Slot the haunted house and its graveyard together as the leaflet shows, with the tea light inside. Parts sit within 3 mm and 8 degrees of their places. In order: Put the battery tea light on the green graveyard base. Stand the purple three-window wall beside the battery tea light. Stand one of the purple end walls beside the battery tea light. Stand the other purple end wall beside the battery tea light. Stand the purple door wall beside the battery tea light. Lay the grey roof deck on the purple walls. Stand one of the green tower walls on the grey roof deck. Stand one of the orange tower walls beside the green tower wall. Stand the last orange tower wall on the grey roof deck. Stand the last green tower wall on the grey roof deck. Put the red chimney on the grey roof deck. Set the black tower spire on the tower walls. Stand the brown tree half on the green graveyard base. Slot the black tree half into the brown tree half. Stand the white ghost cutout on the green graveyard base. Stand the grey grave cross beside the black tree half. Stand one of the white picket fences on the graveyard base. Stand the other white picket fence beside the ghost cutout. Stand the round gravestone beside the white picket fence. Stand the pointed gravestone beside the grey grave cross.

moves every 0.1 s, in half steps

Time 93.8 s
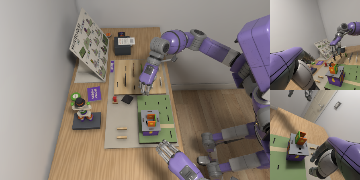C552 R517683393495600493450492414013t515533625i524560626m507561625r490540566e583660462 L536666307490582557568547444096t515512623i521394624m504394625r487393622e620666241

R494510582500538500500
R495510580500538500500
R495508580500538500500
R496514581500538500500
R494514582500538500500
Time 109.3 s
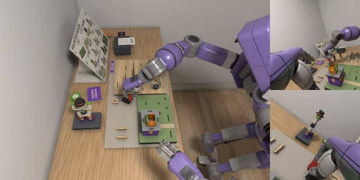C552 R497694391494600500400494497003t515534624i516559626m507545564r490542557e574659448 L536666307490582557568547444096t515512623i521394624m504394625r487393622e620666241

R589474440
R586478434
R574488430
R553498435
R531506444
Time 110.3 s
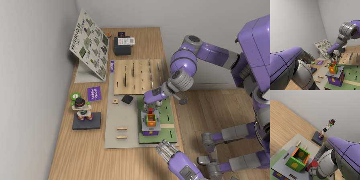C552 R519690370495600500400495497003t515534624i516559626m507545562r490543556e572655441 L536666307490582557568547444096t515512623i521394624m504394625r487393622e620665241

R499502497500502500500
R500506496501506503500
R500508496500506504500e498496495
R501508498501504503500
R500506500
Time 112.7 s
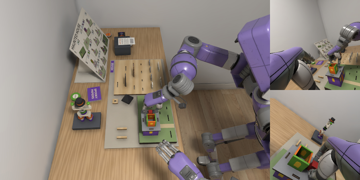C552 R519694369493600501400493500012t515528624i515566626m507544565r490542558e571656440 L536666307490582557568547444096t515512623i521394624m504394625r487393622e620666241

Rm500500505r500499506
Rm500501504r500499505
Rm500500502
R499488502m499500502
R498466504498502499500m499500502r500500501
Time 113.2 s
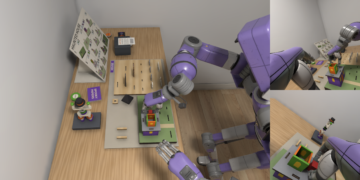C552 R519693369493600501400493500015t515526624i515568626m507544572r490541565e571655440 L536666307490582557568547444096t515512623i521394624m504394625r487393622e620666241

R484462523496508500500t500495500i500505499m500500502
R459476553491518500500t500489500i500510499
R438500581488528501500t501485500i500515500m500500501e515506537
R431520590485532499500
R432532589485534499500t500494500
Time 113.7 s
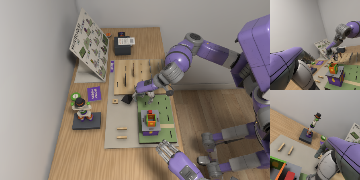C552 R508689383493600493402495519036t515512624i515582626m506544574r490541566e574656447 L536666307490582557568547444096t515512623i521394624m504394625r487393622e620665241

R436538586485536499500
R440542582486534502500
R443546576486530502500
R456546560488524501500
R469542543493518501500e504516506
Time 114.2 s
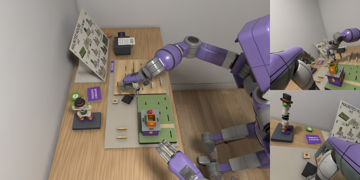C552 R493701403491598483411500546039t515510624i515584626m506544574r490541566e575664451 L536666307490582557568547444096t515512623i521394624m504394625r487393622e620665241

R483530520497510501500
hold
hold
hold
hold
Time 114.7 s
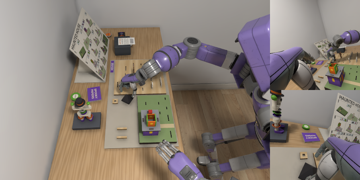C552 R491704406490598482413500550039t515510624i515584626m506544574r490541566e575665451 L536666307490582557568547444096t515512623i521394624m504394625r487393622e620665241

R500522500
R500542500
R499554502
R500552500
R502538501
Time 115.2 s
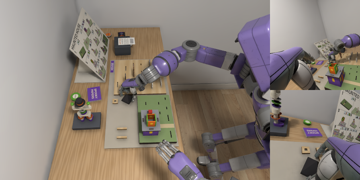C552 R491715406490598482413500550039t515510624i515584626m506544574r490541566e576670451 L536666307490582557568547444096t515512623i521394624m504394625r487393622e620665241

R500524500
hold
R500504500
hold
Rt500507500i500496500
hold
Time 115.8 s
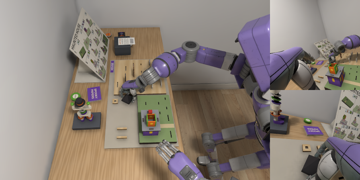C552 R491717406490598482413500550035t515513624i515582626m506544574r490541566e576672451 L536666307490582557568547444096t515512623i521394624m504394625r487393622e620665241

Ri500495500
Rt500504500i500495500
Ri500495500
Rt500501500i500498500
Rt500505499i500495499m500500499r500500499
Rt501510499i501490499m500500497r500500497
Rt501511498i501489498
Rt501512498i501488498m500500497r500500497
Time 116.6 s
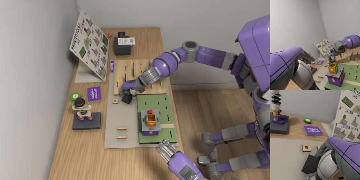C552 R491717406490598482413500550029t515517624i515577625m506544572r490541564e576672451 L536666307490582557568547444096t515512623i521394624m504394625r487393622e620665241

R501488498500498500500t501512498m500500497r500500497
R502470496m500500497
R510448485500494500500m500500497r500500497e499470502
R523436464500486500500
R532428447500480500500m500500497r500501497
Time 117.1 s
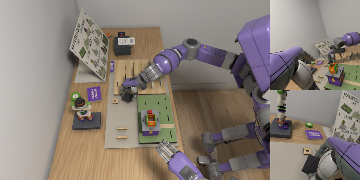C552 R493708402490598481411500545029t515517624i515577625m506544567r490541559e576667452 L536666307490582557568547444096t515512623i521394624m504394625r487393622e620665241

R537430436500478500500
R540434431501476498500m500500497r500501498
R544438428501474498500
R544442428500474500500e492466480
R546444424500474500500m500501499r500501499e493464478
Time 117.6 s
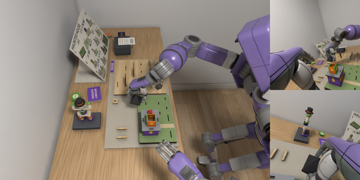C552 R504691384495598480403500524029t515517624i515577625m506544563r490542557e574659448 L536666307490582557568547444096t515512623i521394624m504394625r487393622e620665241

R546448423501474498500
R547452421499474497500
R546464424498476499500
R544476428500480500500
R535496441500484500500
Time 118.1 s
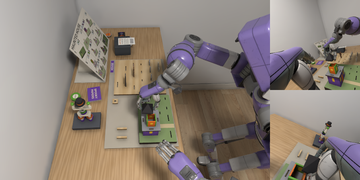C552 R515680366499598480400500504029t515517624i515577625m506545563r490543556e571653440 L536666307490582557568547444096t515512623i521394624m504394625r487393622e620665241

R522516462500490500500
R511522483498494499500
hold
R501502498
Re500490500
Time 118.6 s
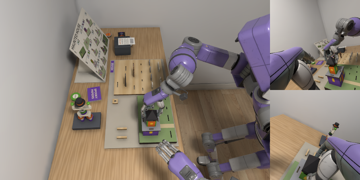C552 R520683359501598479400500497029t515517624i515577625m506545563r490543556e570655438 L536666307490582557568547444096t515512623i521394624m504394625r487393622e620665241

hold
R499500502
hold
hold
hold
R500504500
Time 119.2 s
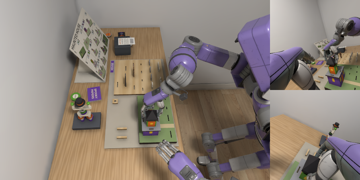C552 R520683359501598479400500497029t515517624i515577625m506545563r490543556e571654439 L536666307490582557568547444096t515512623i521394624m504394625r487393622e620665241

R500508500
R500508500
R500506500
R500506500
R500506500
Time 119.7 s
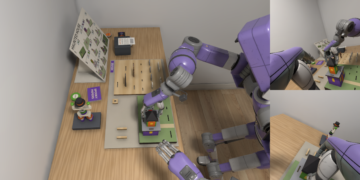C552 R520685359501598479400500497029t515517624i515577625m506545563r490543556e571655439 L536666307490582557568547444096t515512623i521394624m504394625r487393622e620665241

R500506500
R500506500
R500506500
R500506500
R500504500
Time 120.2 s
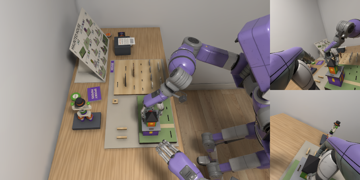C552 R520686359501598479400500497029t515517624i515577625m506545563r490543556e571656439 L536666307490582557568547444096t515512623i521394624m504394625r487393622e620665241

R500502500
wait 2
Rt500506499i501494499
Rt500499500i500499500
Ri500501500
Rt500499500i500502500
Rt500498500i500502500
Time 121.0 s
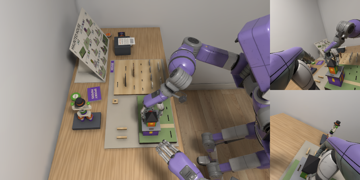C552 R520686359501598479400500497032t515515624i515579625m506545563r490543556e571656439 L536666307490582557568547444096t515512623i521394624m504394625r487393622e620665241

Rt500497500i500503500
Rt500495500i500504500m500499504r500499504
Rm500499506r500498506
Rm500500506r500497507
Rm500500506r500499505
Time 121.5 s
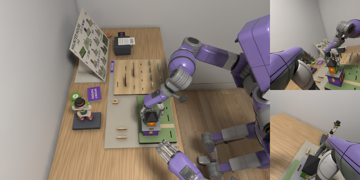C552 R520686359501598479400500497039t515510624i515583625m506544569r490540563e571656439 L536666307490582557568547444096t515512623i521394624m504394625r487393622e620665241

R500488500m500499505r500500504
R500468500m500499504
R500448509
R496436525503500499500
R489450553504500500500t500506500i500494500
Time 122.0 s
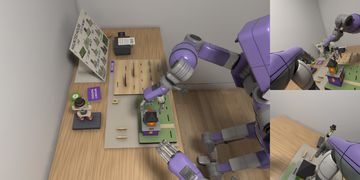C552 R519675362501598480400500497039t515510624i515583625m506543574r490540566e571652439 L536666307490582557568547444096t515512623i521394624m504394625r487393622e620665241

R481478580506502501500t500512500i500488500
R477502598506504501500t500512500i500488500e527504561
R477512603505504503500t500510500i500488500e531508566
R477516605505504503500t500509500i500489500
R478520604506504501500t500509500i500495500
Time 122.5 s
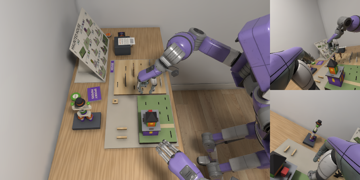C552 R514676386499599485400499500015t515525624i515567625m506543574r490540566e578653454 L536666307490582557568547444096t515512623i521394624m504394625r487393622e620665241

R477524603508504502500t500508500i500495500
R477524603508504502500t500503500i500497500
R478524604508506502500t500499500i500498500e532512543
R479524602508506502500t500505499i501494499m500500499r500500499e534508540
R477526601508504502500t500501500i500498500m500500501r500500501
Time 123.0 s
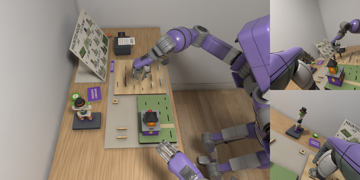C552 R507683416497600492400497504004t515533624i516560625m506543573r490540565e587657466 L536666307490582557568547444096t515512623i521394624m504394625r487393622e620665241

R478528599508504502500t501505499i501495499m500500499r500500499
R477532601508504502500t500499500i500502500m500500501r500500501
R477534601508504502500
R477534596505504503500i499503501
R481534589505504503500e522508518
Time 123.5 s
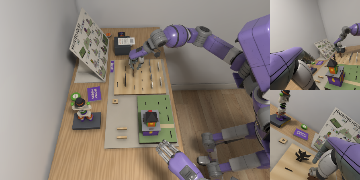C552 R501691442495600498400495507005t515532624i516561625m506543574r490540566e593662473 L536666307490582557568547444096t515512623i521394624m504394625r487393622e620665241

R485532569505504503500e514506512 Le498502499
R491530549
R495524527
R496506512
hold
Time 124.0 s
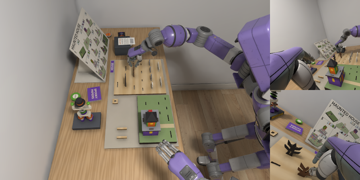C552 R499697451494600500401494509005t515532624i515561626m506543574r490540566e596664475 L536666307490582557568547444096t515512623i521394624m504394625r487393622e620666241

hold
R500528500
R502550501t500502501i501496500
R502546501500502500500t500504501i501494500
R500524500t500504500i501494500
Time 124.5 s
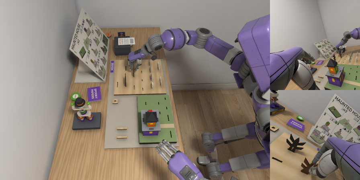C552 R499704451494600501401494509002t515534625i516558626m506543574r490540566e597667475 L536666307490582557568547444096t515512623i521394624m504394625r487393622e620666241

R501510498t500506500i501494500
Rt500506500i501494500
Ri500496499
Rt500503499i500495499
Rt501507497i501491497m500500497r500500498
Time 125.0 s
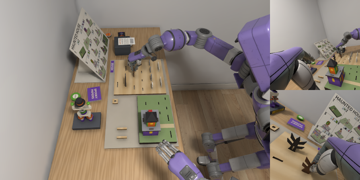C552 R499705451494600501401494509000t515538625i516553626m506543574r490540566e597668476 L536666307490582557568547444096t515512623i521394624m504394625r487393622e620666241

Rt501508497r500500497
Rt501509497i502490497m500500497r500500497
Rm500500497r500500497
Rm500500497r500500497
Ri501492497m500500497r500500497
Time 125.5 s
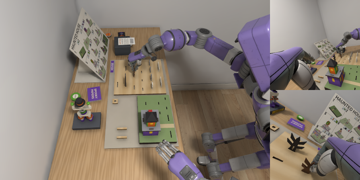C552 R499705451494600501401494509000t515538625i517552626m506543569r490541561e597668476 L536666307490582557568547444096t515512623i521394624m504394625r487393622e620666241

hold
R500498500m500500497r500501497
R500480496
R503462486i501495499m500501498
R513456457
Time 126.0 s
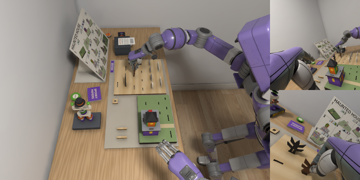C552 R500700449494600501401494509000t515537625i517551626m506544565r490542558e596666475 L536666307490582557568547444096t515512623i521394624m504394625r487393622e620666241

R521462428
R527474408e486482488
R529482400t502509497i500492497m500500499r500501499
R532488399501500498500
R531492397
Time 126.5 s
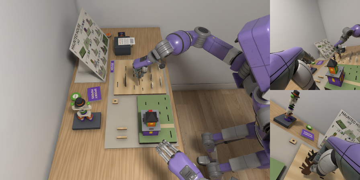C552 R507695427494600501401494509000t515539624i516552626m506544564r490542557e592663472 L536666307490582557568547444096t515512623i521394624m504394625r487393622e620666241

R531498397
R531504397e465494464
R529510405e466494462
R525512416e469498464
R518518439e475502469
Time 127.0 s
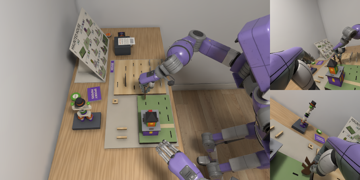C552 R515696400494600501401494509000t515539624i516553626m506544564r490542557e583662462 L536666307490582557568547444096t515512623i521394624m504394625r487393622e620666241

R512522459
R506514483
R503504495
hold
hold
hold
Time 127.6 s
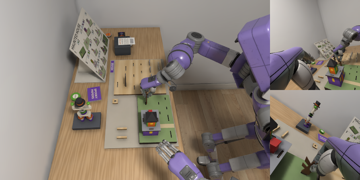C552 R516699397494600501401494509000t515539624i516553626m506544564r490542557e581663459 L536666307490582557568547444096t515512623i521394624m504394625r487393622e620666241

R500504500499500506500
R502506501497498510500
R502508501498498508500
R500506500
R500506500
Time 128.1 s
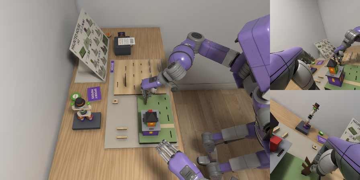C552 R516700397489599500401489509000t515539624i516553626m506544564r490543557e582664461 L536666307490582557568547444096t515512623i521394624m504394625r487393622e620666241

R500506500
R500506500
R500506500
R500508500
R500510500
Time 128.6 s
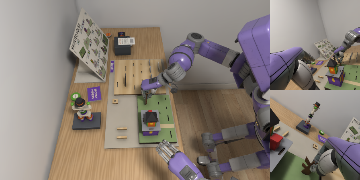C552 R516702397489599500401489509000t515539624i516553626m506544564r490542557e582665461 L536666307490582557568547444096t515512623i521394624m504394625r487393622e620666241

hold
hold
hold
Rt501505499i501495499
Rt500501500i500499500
Rt500499500i500501500
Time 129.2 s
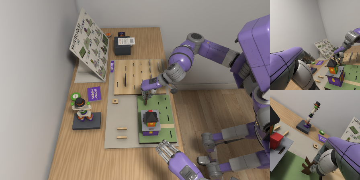C552 R516703397489599500401489509000t515538625i516554626m506544564r490543557e582666461 L536666307490582557568547444096t515512623i521394624m504394625r487393622e620666241

Rt500498500i500501500
Ri500502500
Rt500498499i499505500
Rt501495499i499512499m500499503r500499503
Rt501494499i498514498m500500506r500499505
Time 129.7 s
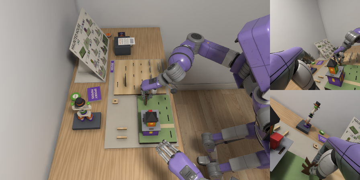C552 R516703397489599500401489509003t515533624i516557626m506544566r490542559e582666461 L536666307490582557568547444096t515512623i521394624m504394625r487393622e620666241

Rt500497500i499507498m500498505r500498506
Rt500501500i500501500m500498504r500499505
Ri500498501m500499503r500499504
hold
Rm500501502
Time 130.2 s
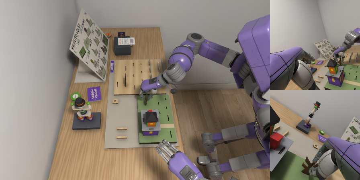C552 R516703397489599500401489509005t515532624i515562625m506542572r490540565e582666461 L536666307490582557568547444096t515512623i521394624m504394625r487393622e620666241

Ri500499500
R500490500m500501502
R500468500
R492450512
R474442534
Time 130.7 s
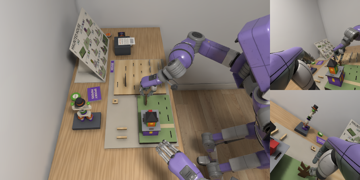C552 R515697397489599500401489508005t515533624i516561625m507543574r490540566e582663461 L536666307490582557568547444096t515512623i521394624m504394625r487393622e620666241

R454450559501500498500e511476513
R437468578500500496500e513480514
R431488586
R430498588501502498500
R431510586502502496500
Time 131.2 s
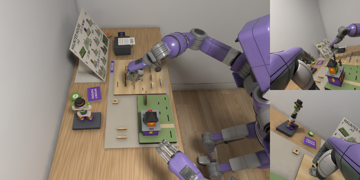C552 R498690419493600500401493509005t515533624i516561625m506543574r490540566e584660463 L536666307490582557568547444096t515512623i521394624m504394625r487393622e620665241

R435518579
R448524566501500498500
R465528547
R478524525
R490514511
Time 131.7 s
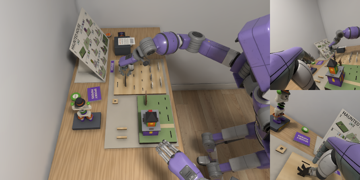C552 R488696432494600501401494509005t515533624i516561625m506543574r490540566e582663461 L536666307490582557568547444096t515512623i521394624m504394625r487393622e620665241

hold
hold
hold
R498516499
R498528499500498500500t500501500i500498500
